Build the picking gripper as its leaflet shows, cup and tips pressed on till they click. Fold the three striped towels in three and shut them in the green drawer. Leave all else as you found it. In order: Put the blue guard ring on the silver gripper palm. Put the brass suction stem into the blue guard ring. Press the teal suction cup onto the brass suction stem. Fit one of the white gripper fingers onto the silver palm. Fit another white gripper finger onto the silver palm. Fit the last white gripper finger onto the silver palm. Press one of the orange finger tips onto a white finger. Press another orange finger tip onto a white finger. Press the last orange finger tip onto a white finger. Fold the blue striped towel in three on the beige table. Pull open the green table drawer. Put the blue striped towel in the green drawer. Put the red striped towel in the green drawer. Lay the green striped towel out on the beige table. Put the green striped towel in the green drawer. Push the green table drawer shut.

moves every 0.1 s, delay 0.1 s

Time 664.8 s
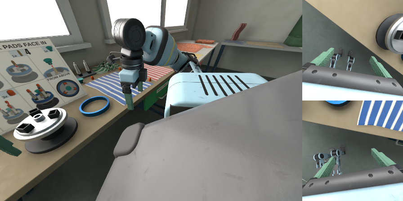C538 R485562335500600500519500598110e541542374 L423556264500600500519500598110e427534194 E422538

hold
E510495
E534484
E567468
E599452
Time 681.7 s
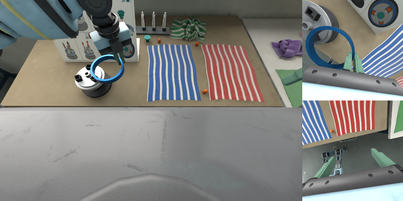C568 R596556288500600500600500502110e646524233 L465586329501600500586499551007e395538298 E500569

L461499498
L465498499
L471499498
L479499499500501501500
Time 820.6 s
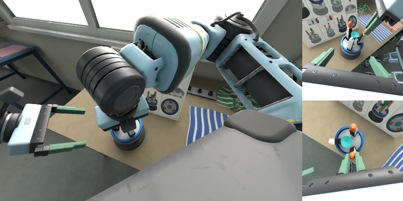C549 R481578292490598519591501542017e547525330 L447575290571562533542500409109e366542207 E475550

R500496500
R500495500
hold
R500498500
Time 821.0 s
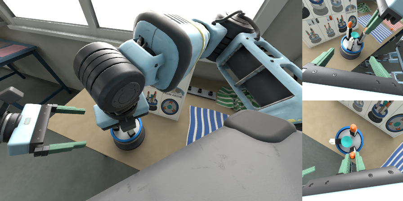C550 R481576292491598518591501542017e547525330 L447575290571562533542500409109e366542207 E475550

hold
hold
hold
R500502500
R500503500
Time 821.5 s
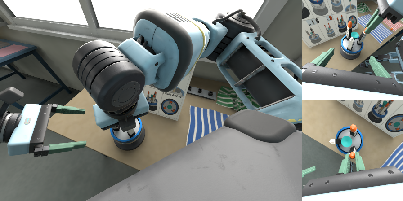C550 R481576292491598518591501542017e547525330 L447575290571562533542500409109e366542207 E475550

R500504500
R500505500
R500504500
R500503500
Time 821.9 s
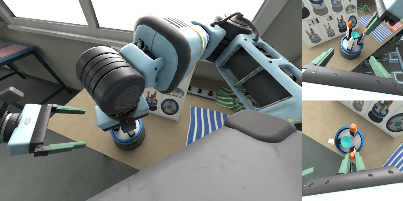C550 R481578292491598518591501542017e547526330 L447575290571562533542500409109e366542207 E475550

hold
hold
R500502500
R500501500
hold
hold
R500501500500499500517
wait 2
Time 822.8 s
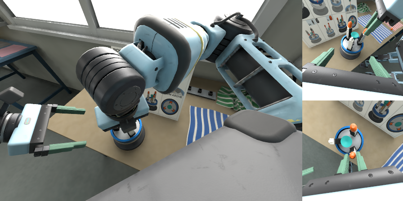C549 R481578292491598519590501543029e547526330 L447575290571562533542500409109e366542207 E475550

hold
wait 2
R500496500
R500490500500500500503
R501483499e503487498
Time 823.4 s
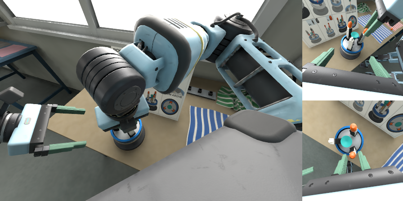C550 R481577292490598519590501543034e547525330 L447575290571562533542500409109e366542207 E475550

R501478498
R500475498
R500476499
R501482499
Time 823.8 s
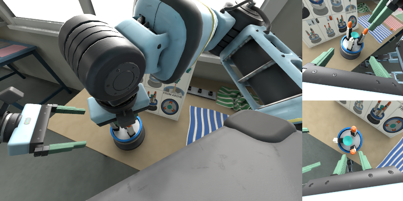C549 R482568292490598519590501543037e547520329 L447575290571562533542500409109e366542207 E475550

R501488499
R500494500
hold
hold
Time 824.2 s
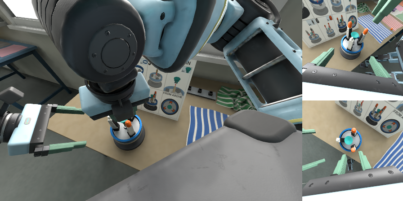C549 R482562292490598519590501543037e548517328 L447575290571562533542500409109e366542207 E475550

hold
L501500500 B500501499
R501500501 B500503498
R502500501 L501500500500499500500 B500504497
R502500501500499500500 L502500500 B500505496
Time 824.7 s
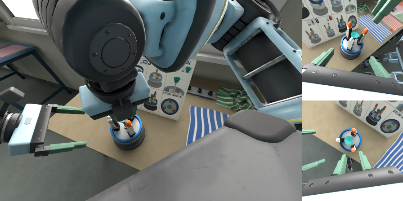C550 R482562292490598519590501543037e548517328 L447575290571562533542500409109e366542207 E475550

R503500502 L503500501500499500500 B500506495
R503500503500499500500 L504500501500499500500 B499507494
R503500502 L504500501500499500500 B499508493
R504500502500498500500 L504500501500498500500 B500510492
